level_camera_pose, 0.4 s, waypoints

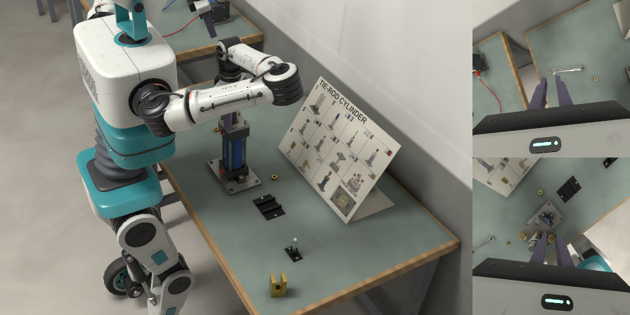R -11 1030 1367, 0 100 0, -40 0 -92, 23. L -82 969 1841, 25 94 23, 28 16 -95, 23. Base. Camera 1278, 0 65 76, 100 -1 0
R497758592500600500460500408023 L479742710525594523528516405023 B500500500

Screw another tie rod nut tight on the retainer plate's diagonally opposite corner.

R497758592500600500549500413023
